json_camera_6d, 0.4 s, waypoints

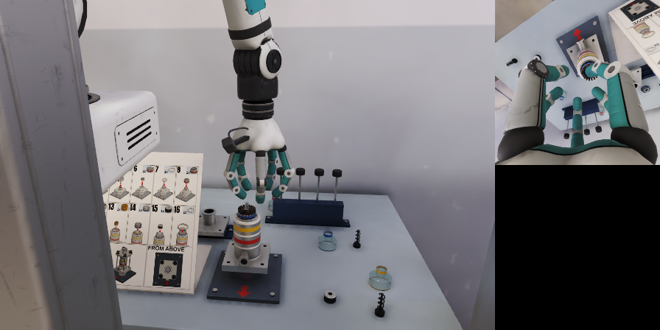R 22 49 756, 2 94 33, -6 -33 94, 54, tips 0 -35 147, 33 -11 147, 20 28 147, -21 28 147, -33 -11 147. Base. Camera 520, -1 -94 -34
{"arm": {"position": [0.022, 0.049, 0.756], "rotation": [-0.998, 0.037, -0.055, -0.064, -0.331, 0.941], "gripper": 0.054, "thumb": [0.000, -0.035, 0.147], "index": [0.033, -0.011, 0.147], "middle": [0.020, 0.028, 0.147], "ring": [-0.021, 0.028, 0.147], "little": [-0.033, -0.011, 0.147]}, "base": [0.000, 0.000, 0.000]}

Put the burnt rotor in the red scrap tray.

{"arm": {"position": [-0.002, 0.085, 0.782], "rotation": [-0.993, -0.032, 0.111, 0.116, -0.335, 0.935], "gripper": 0.054, "thumb": [0.000, -0.035, 0.146], "index": [0.033, -0.011, 0.147], "middle": [0.020, 0.029, 0.147], "ring": [-0.020, 0.028, 0.147], "little": [-0.033, -0.011, 0.147]}, "base": [0.000, 0.000, 0.000]}
